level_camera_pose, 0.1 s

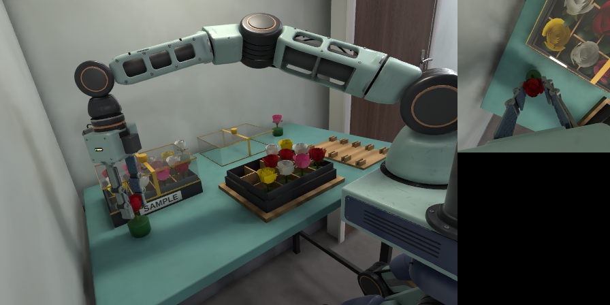R -259 288 500, 0 100 -1, 23 1 97, 38. Base. Camera 371, -4 35 93, 99 12 0
R435572375500600499523501597038 B500500500

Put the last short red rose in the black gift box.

R437565376500600499523501597037
